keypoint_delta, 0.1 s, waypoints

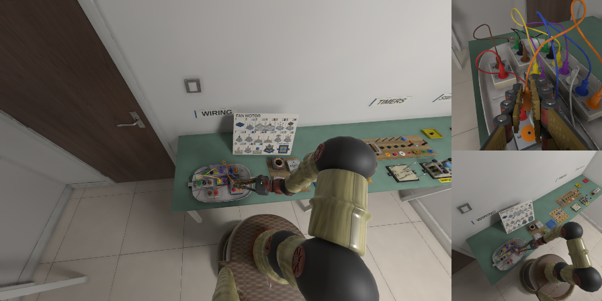R 66 829 321, -86 46 22, 25 0 97, 11. Base. Camera 938, 0 83 56, 100 0 0

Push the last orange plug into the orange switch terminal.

R500508500505505504503505496 B500501500
